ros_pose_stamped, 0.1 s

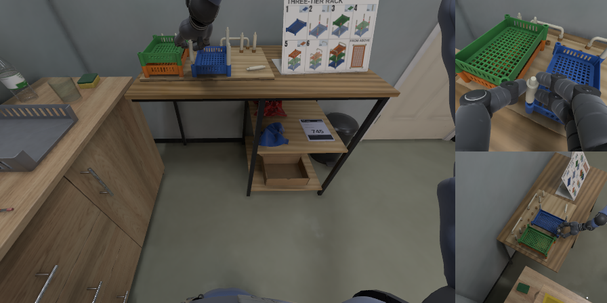R 952 102 144, 76 29 -57, 36 -93 0, 11, tips 0 -17 176, 15 16 177, -15 17 178. Base. Camera 136 -7 379, 69 -3 -72, -5 -100 0
pose: {position: {x: 0.9524, y: 0.1023, z: 0.1441}, orientation: {x: -0.872, y: -0.163, z: -0.454, w: 0.084}}
gripper: {position: 0.0108}
thumb: {thumb_x: 0.0000, thumb_y: -0.0171, thumb_z: 0.1760}
index: {index_x: 0.0152, index_y: 0.0158, index_z: 0.1773}
middle: {middle_x: -0.0152, middle_y: 0.0166, middle_z: 0.1779}
base: {forward: 0.0000, left: 0.0000, turn_left: 0.000}

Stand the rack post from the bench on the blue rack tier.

pose: {position: {x: 0.9525, y: 0.1023, z: 0.1537}, orientation: {x: -0.872, y: -0.163, z: -0.453, w: 0.084}}
gripper: {position: 0.0000}
thumb: {thumb_x: 0.0000, thumb_y: -0.0087, thumb_z: 0.1727}
index: {index_x: 0.0152, index_y: 0.0096, index_z: 0.1751}
middle: {middle_x: -0.0152, middle_y: 0.0097, middle_z: 0.1754}
base: {forward: 0.0001, left: 0.0001, turn_left: 0.000}
